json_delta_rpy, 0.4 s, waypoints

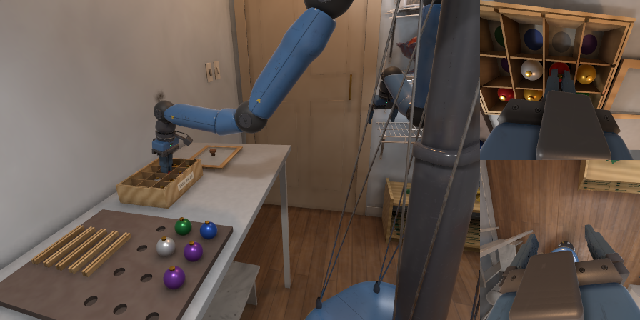R 412 -432 81, 29 -19 -94, -54 -84 0, 94. L 543 571 67, 16 13 -98, 60 -80 0, 11. Base. Camera -489 751 477, 84 -40 -37, -46 -88 -9

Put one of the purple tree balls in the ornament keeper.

{"right": {"position": {"x": 0.1, "y": 0.1, "z": 0.0}}, "left": {"position": {"x": -0.1, "y": -0.2, "z": 4.4}, "rotation": {"roll": -0.6, "pitch": 0.6, "yaw": 0.3}, "grip": 0.28}}
